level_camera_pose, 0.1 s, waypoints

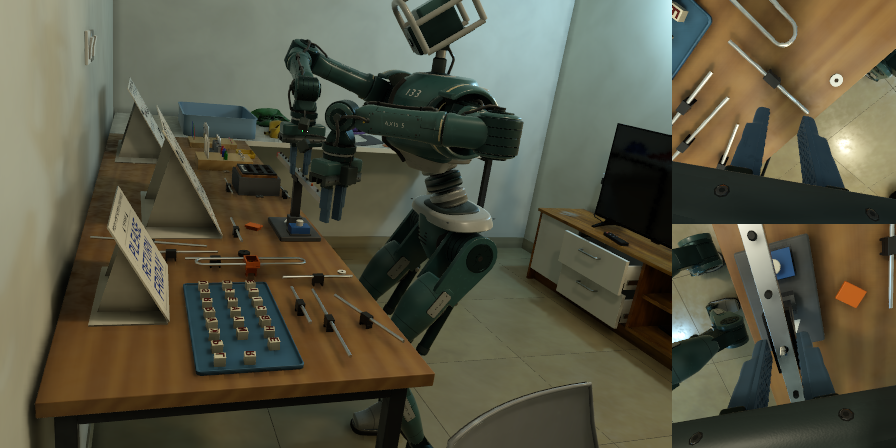R -60 339 1530, 0 100 0, -96 0 -29, 23. L 28 354 1196, -1 100 0, 67 1 74, 27. Base. Camera 509, 3 30 95, 99 -11 0
R485585632500600500404500471023 L507589549499600500567501574027 B500500500

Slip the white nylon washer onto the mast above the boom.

R485585633499600500404499471023 L507589549499600502567500574027
